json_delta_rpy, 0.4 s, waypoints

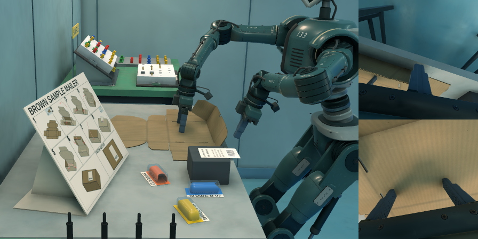R 519 -31 816, 12 0 -99, -1 100 0, 99. L 338 177 854, 34 -13 -93, -1 99 -15, 0. Base. Camera 641 1765 1398, -6 -95 -30, -100 5 4

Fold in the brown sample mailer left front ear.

{"right": {"position": {"x": -0.3, "y": -0.9, "z": -12.8}, "rotation": {"roll": -0.2, "pitch": 0.1, "yaw": -0.1}, "grip": 0.91}, "left": {"position": {"x": 38.9, "y": 3.2, "z": -8.4}, "rotation": {"roll": -1.8, "pitch": 0.7, "yaw": -0.4}}}
